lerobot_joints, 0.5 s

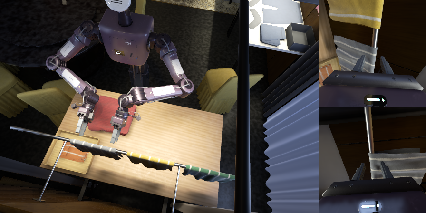R joints 58 41 -83 106 43 -50 -43, 665 -100 1301, 100 6 -3, -3 0 -100, 45. L joints 70 39 -61 104 -49 -55 21, 672 97 1322, 89 -10 -44, 44 0 90, 45. Torso joints 940. Base. Camera 907 342 2265, -45 -5 -89, -20 98 4
{"right_j1.pos": 57.7, "right_j2.pos": 41.1, "right_j3.pos": -83.0, "right_j4.pos": 106.3, "right_j5.pos": 42.5, "right_j6.pos": -50.4, "right_j7.pos": -42.8, "right_grip.pos": 41, "left_j1.pos": 69.6, "left_j2.pos": 39.0, "left_j3.pos": -61.0, "left_j4.pos": 104.0, "left_j5.pos": -48.7, "left_j6.pos": -55.5, "left_j7.pos": 21.4, "left_grip.pos": 41, "t1.pos": 940.1, "forward.pos": 0.0, "left.pos": 0.0, "turn_left.pos": 0.0}

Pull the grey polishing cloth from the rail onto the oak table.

{"right_j1.pos": 58.6, "right_j2.pos": 37.2, "right_j3.pos": -78.1, "right_j4.pos": 96.6, "right_j5.pos": 32.2, "right_j6.pos": -46.3, "right_j7.pos": -36.1, "right_grip.pos": 41, "left_j1.pos": 71.7, "left_j2.pos": 32.0, "left_j3.pos": -59.9, "left_j4.pos": 89.2, "left_j5.pos": -52.2, "left_j6.pos": -49.7, "left_j7.pos": 18.1, "left_grip.pos": 41, "t1.pos": 940.2, "forward.pos": 0.0, "left.pos": 0.0, "turn_left.pos": 0.0}
